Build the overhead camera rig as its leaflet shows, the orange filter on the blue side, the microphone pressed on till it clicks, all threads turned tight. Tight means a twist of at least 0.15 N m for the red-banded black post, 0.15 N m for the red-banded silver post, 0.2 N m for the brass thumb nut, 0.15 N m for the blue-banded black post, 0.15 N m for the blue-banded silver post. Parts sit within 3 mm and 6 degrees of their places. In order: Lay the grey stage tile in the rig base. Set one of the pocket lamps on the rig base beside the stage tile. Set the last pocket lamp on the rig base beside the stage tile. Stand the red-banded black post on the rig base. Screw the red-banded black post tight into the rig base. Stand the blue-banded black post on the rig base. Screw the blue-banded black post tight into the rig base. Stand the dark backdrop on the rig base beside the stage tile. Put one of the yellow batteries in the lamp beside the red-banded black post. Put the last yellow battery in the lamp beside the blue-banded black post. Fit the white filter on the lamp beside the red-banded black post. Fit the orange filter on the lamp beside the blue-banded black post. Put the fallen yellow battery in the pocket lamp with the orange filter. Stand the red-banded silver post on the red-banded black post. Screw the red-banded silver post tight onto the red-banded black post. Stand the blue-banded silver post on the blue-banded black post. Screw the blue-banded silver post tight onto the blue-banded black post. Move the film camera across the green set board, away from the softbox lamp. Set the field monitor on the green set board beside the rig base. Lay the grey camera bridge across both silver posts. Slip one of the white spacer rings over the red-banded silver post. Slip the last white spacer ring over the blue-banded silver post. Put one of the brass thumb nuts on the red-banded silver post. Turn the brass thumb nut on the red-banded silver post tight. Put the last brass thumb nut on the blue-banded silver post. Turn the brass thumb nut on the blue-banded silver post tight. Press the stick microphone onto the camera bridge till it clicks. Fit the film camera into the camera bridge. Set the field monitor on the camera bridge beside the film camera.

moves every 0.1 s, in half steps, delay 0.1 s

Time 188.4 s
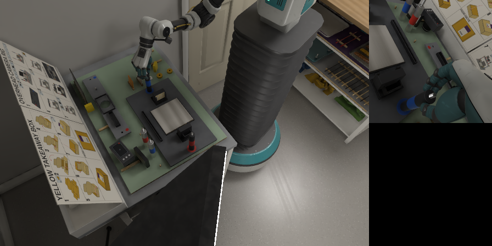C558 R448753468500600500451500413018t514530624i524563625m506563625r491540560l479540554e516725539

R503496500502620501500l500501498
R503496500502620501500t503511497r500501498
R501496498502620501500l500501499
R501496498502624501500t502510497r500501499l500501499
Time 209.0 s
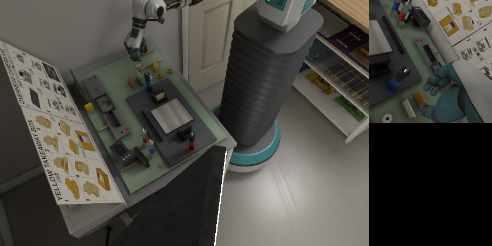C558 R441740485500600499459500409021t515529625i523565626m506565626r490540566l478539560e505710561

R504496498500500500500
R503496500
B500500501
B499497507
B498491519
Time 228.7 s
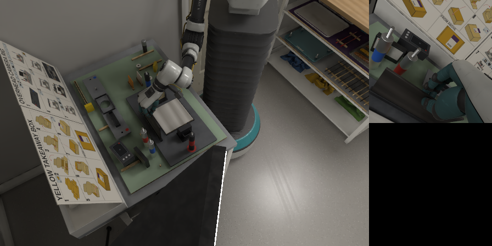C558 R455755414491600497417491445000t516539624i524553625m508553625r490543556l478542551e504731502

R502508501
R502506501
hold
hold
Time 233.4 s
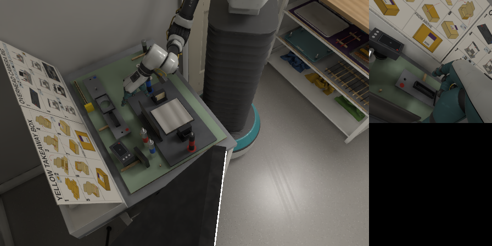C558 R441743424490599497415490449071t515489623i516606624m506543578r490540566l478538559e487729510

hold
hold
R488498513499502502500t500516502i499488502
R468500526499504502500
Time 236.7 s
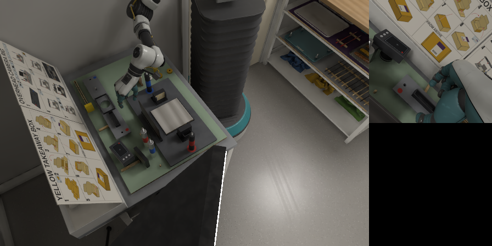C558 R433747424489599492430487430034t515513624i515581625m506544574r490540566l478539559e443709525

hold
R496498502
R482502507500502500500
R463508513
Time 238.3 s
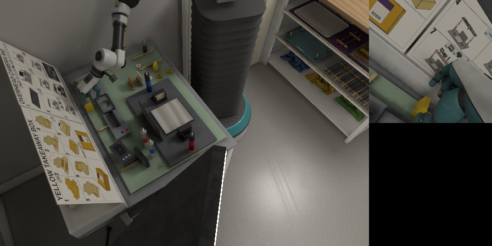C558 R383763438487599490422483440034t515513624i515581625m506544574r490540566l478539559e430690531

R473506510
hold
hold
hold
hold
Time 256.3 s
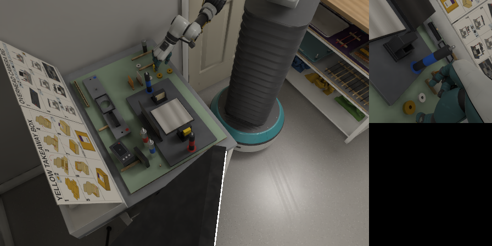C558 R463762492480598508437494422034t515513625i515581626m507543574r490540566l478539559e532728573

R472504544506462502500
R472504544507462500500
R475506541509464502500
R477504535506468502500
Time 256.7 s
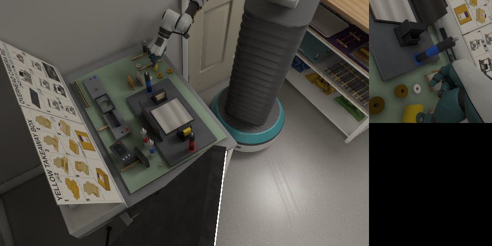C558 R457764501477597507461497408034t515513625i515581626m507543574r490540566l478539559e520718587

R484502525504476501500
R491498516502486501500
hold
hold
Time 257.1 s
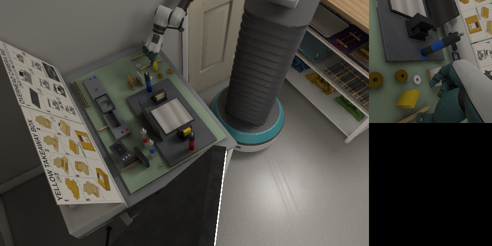C558 R453765506475597506477500403034t515513625i515581626m507543574r490540566l478539559e514709593

hold
hold
R501498498
R500500497
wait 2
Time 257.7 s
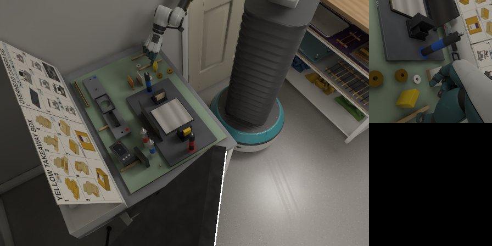C558 R453765506474597506478500403034t515513625i515581626m507543574r490540566l478539559e514709593

hold
R507516498501500498500
R507536498
R507546498
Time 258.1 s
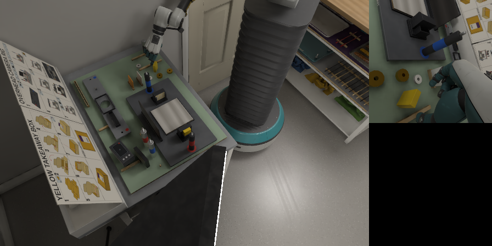C558 R453767506475597506478500403034t515513625i515581626m507543574r490540566l478539559e515710592

R504542498
R503524500
R503508500
hold
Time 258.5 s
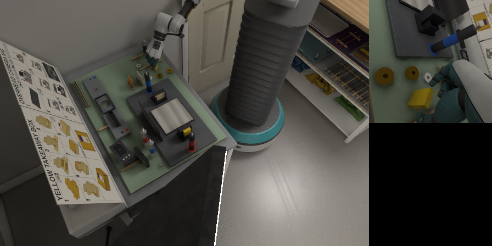C558 R454775506475597506478500403034t515513625i515581626m507543574r490540566l478539559e519716589

Rt500506500i500495500
hold
Rt500506500i500495500
Rt500504500i500494500
Rt500504500i500494500
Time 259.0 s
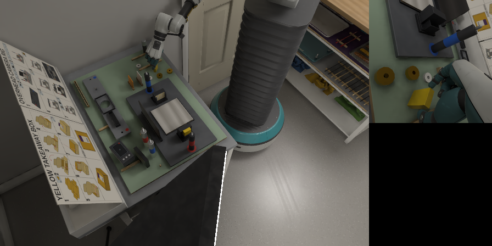C558 R454775506475597506478500403026t515518625i515576626m507543574r490540566l478539559e519716589

Rt500504500i500494500
Rt500504500i500494500
Rt500505500i500496500
Rt500505499i501494499
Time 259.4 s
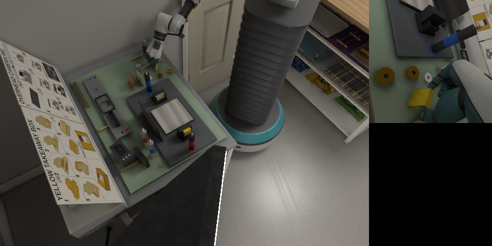C558 R454775506475597506478500403019t515522625i515570626m507543574r490540566l478539559e519716589

Rt501513497i502487496m500500497r500500498l500500498
Rt502521494i503479493r500500497l501500497
Rt502522494i503479493m500500497r500500497
Rt502523493i503478493m500500497r500500497l501501497
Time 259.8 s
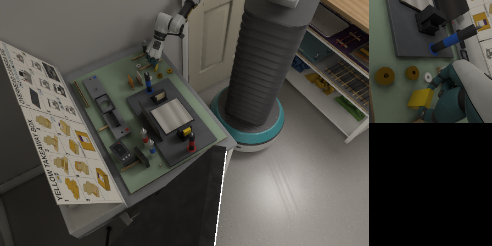C558 R454775506475597506478500403017t515524624i515568625m507543572r490540563l479539557e519716589

Rm500500497r500500497
Rm500500497r500500497l500500498
Rt501522494m500500497r500500497l500500498
hold
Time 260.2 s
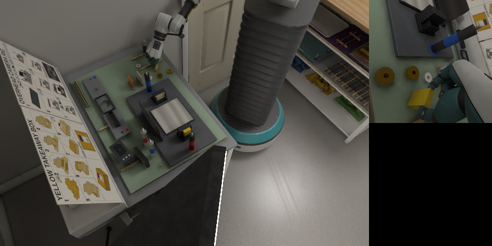C558 R454775506475597506478500403017t516524624i515568625m507544568r490540560l479540554e519716589

Rm500500497r500501498l500501498
R501484498500502500500
R501460498
R502432491500504500500m500501498r499501499l500501499
R504410481500508500500
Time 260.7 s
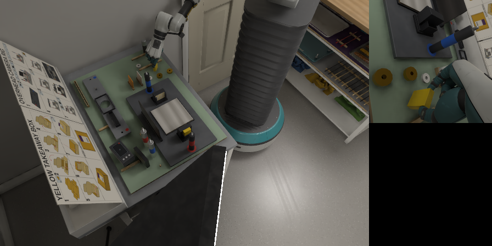C558 R454772506475597506477500403017t515524624i515568625m507544565r491541558l479541552e518715590

R507402458500518500500
R509408434500528500500m500501499r500501499
R513418415500536500500
R513424408502540501500
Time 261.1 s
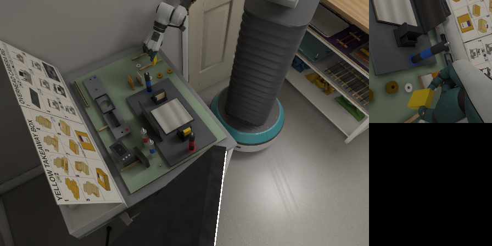C558 R454754499476597509466500406017t515524624i515568625m507545563r490542557l478542551e514714585

R512428407503540500500
R512428407501540498500
R513430408500540500500
R513434408502542501500
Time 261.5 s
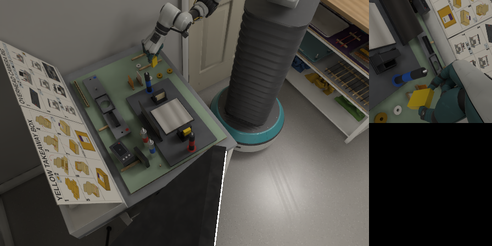C558 R457740481480597515442501419018t515524624i515568625m507545562r490542556l478542551e523723553

R514458411502540501500
R514494414502538501500
R513540432502530501500
R508576459499518502500
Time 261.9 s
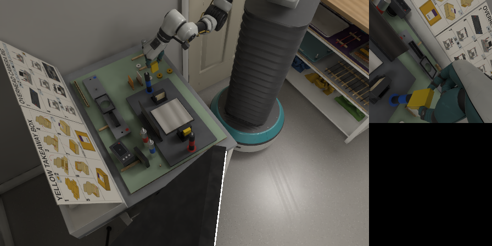C558 R459732463485597521421501438018t515524624i515568625m507545562r490542556l478542551e531718524

R504590485499508502500
R501580498
R502552501
R503524502
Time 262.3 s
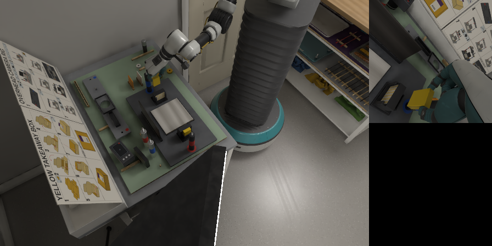C558 R460748457487597522416501445018t515524624i515568625m507545562r490542556l478542551e536718520

hold
hold
hold
hold
hold
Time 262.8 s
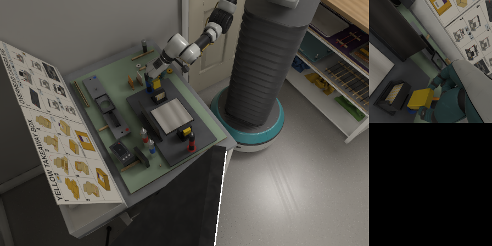C558 R460752457487597522416501445018t515524624i515568625m507545562r490542556l478542551e536719521

R503494502
R503492502
hold
R502496501
hold
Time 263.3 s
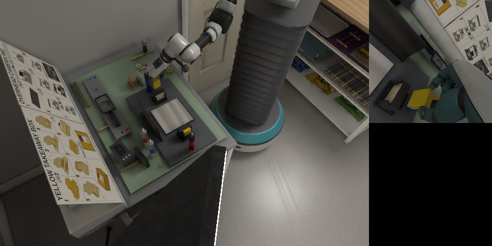C558 R460752458487597522416501445018t515524624i515568625m507545562r490542556l478542551e536719521

hold
R502504501500502500500
R500514503
R499520502499504502500
R499520502
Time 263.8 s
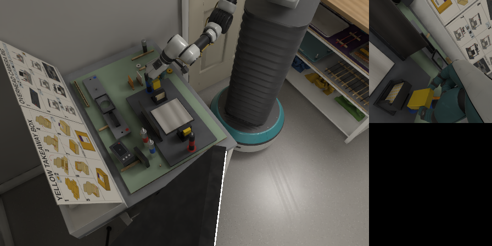C558 R460754458487597522416501446018t515524624i515568625m507545562r490542556l478542551e536719521

R502520501
R504520501
R506520499
R504518498
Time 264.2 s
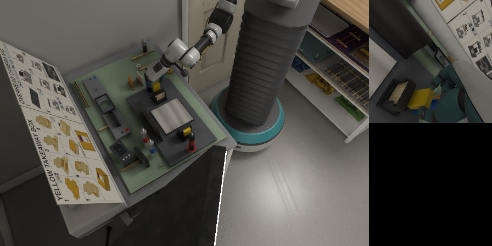C558 R459759458487597522415500447018t515524624i515568625m507545562r490542556l478542551e537720522

R504510498
R503502500
hold
hold
hold
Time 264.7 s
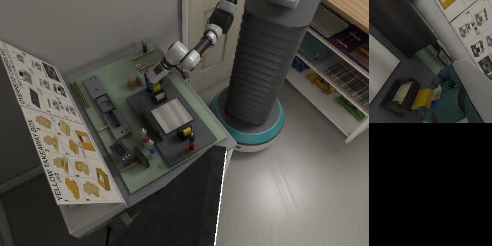C558 R460761457487597521415500447018t515524624i515568625m507545562r490542556l478542551e537720522

hold
R502496501502500501500
R503498500
hold
R504502501
R504504501
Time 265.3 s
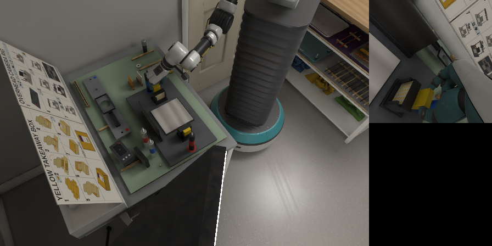C558 R460762457486597522415500447018t515524624i515568625m507545562r490542556l478542551e537720521

R503508502
R502506501
R502506501
R503506500
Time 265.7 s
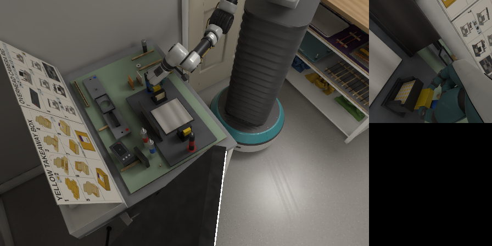C558 R460764457486597522415500447018t515524624i515568625m507545562r490542556l478542551e537720522

R503508500
R503508500
R503506502
R503506502
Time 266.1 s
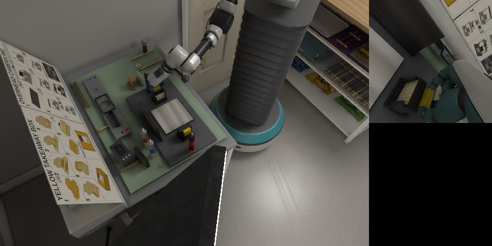C558 R460766457486597522415500447018t515524624i515568625m507545562r490542556l478542551e538720522

R503508502
R503508500
R503504500
hold
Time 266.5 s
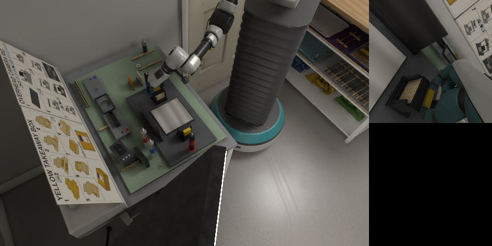C558 R460768457486597522415500447018t515524624i515568625m507545562r490542556l478542551e538720522

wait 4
R504498501
hold
hold
hold
Rt502511498i502489498
Rt501500500i500499500
Rt500498500i500502500
Rt500496500i500504500
Rt500493500i500507500m500499503r500499502l500499501
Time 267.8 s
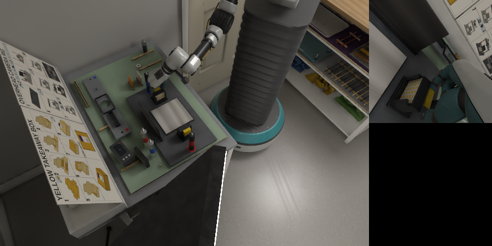C558 R460768457486597522415500447020t514523624i515570626m507545562r490542556l478542551e538720522

Rt501493500i501507500m500499506r500497503l501497503
Rr500499506l501498505
Rt501498500m499500506r500499504l500499503
Rt501501500m499500505r500500503l500500502
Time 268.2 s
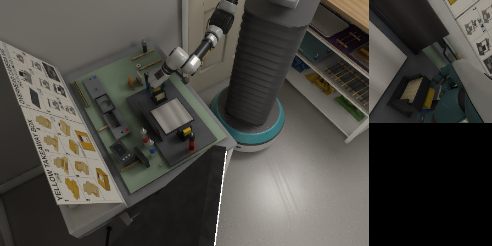C558 R460769457486597522415500447030t515516624i515577626m507544568r490540560l479539554e538720522

Rt500502500m500499505r500500502l500500502
Rt500505500i500496500r500500504l501500504
Rt500510499i500491499m500500499r500501501l501500501
Rt501515498i501486498m500500497r500500497l501501498
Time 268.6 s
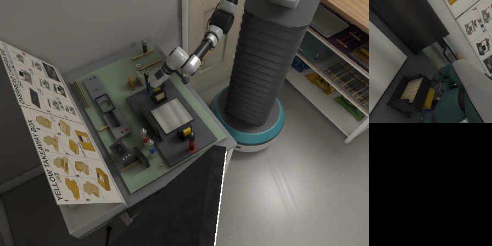C558 R460769457486597522415500447028t515517624i516577626m506543574r490540564l479539558e538720522

R502492501t501508499i500492499m500500497r500500497
R502476501t501503500i500497500m500500497r500500497l500500498
R502456501t501502500i500498500m500500497r500501498l500500498
R499430504t500499500i500501500r500501499l500500499
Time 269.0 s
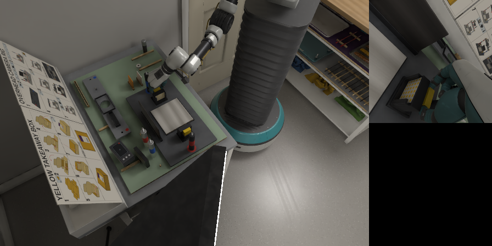C558 R460767457486597522415500447018t515524624i515571625m506544570r490540562l479540556e538720522

R494416511497500500500m500500501r500500501l500500501
R486412519496500499500m500500503r500500503l500500503
R480418527495500496500t500496500i500503500m500500503
R479432529494500495500t500495500i500505500m500500505r500500502
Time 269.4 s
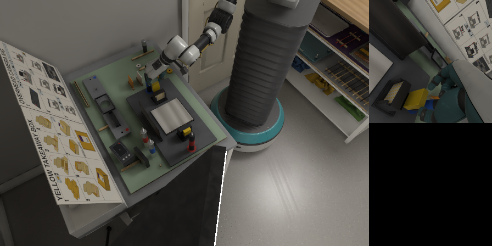C558 R458753459486597520415499447020t515523624i515572625m506543570r490541562l479540556e535720523

R481446526r500500502l500500502
R489472514497500498500
R498486506r500500502
hold
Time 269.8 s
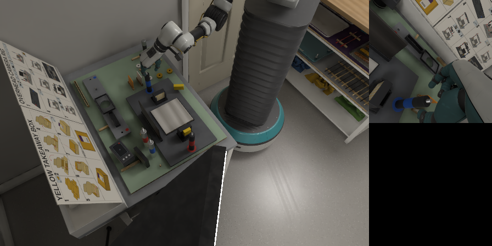C558 R454743464489598517415499447027t515518624i515576625m506543574r490541565l478540559e530718526

hold
Rl501499501
R502496501
hold
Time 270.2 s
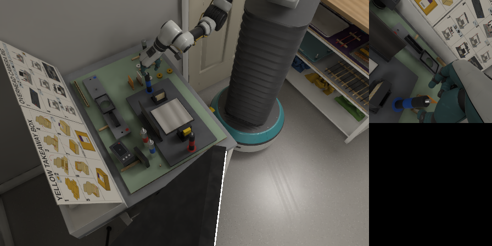C558 R454742464489598517415500447027t515518624i515577625m506543575r490541566l479539559e530718526

hold
hold
hold
hold
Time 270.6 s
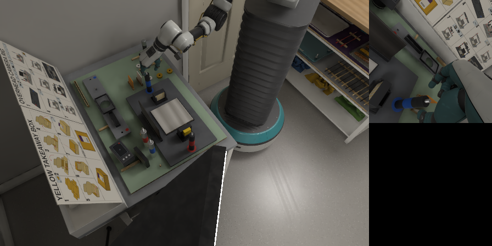C558 R454742464489598517415500447027t515518624i515577625m506543575r490541566l479539560e530718526

hold
hold
hold
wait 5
R492490514497500498500
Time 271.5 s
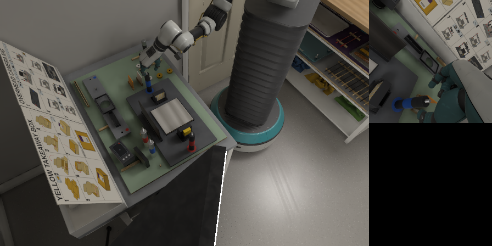C558 R454742464489598517415500447027t515518624i515577625m506543575r490541566l479539560e530718526

R480484527494500495500
R465478544491498496500
R458476553488498493500
R452482559488498493500
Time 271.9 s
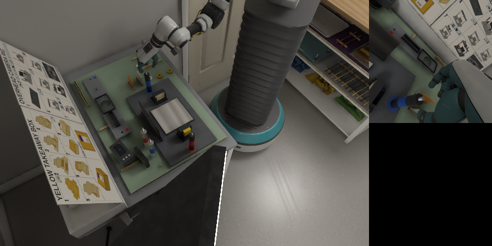C558 R450741468491599513415500447027t515518624i515577625m506543575r490541566l479539560e525718531

R453490557489498492500
R461500549489498492500
R471502536489500494500
R485500521
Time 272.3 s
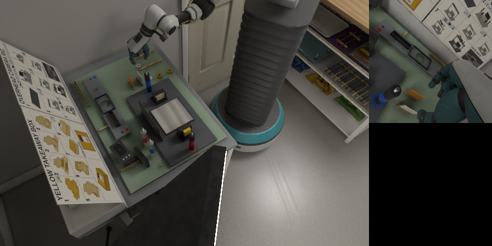C558 R441739479497600505416500445027t515518624i515577625m506543575r490541566l479539560e515716545

hold
hold
hold
hold
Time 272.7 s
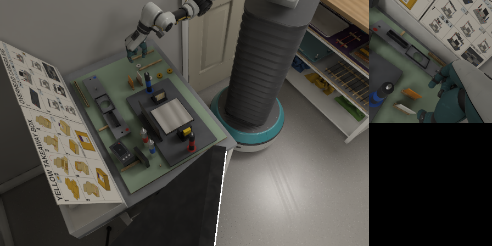C558 R438740481498600502416499446027t515518624i515577625m506543575r490541566l479539560e513715549

Rt500499500i500501500
Rt500493501i501509501m499501511
Rt500483501i504517501m498512532
Rt500475499i505524499m499541546
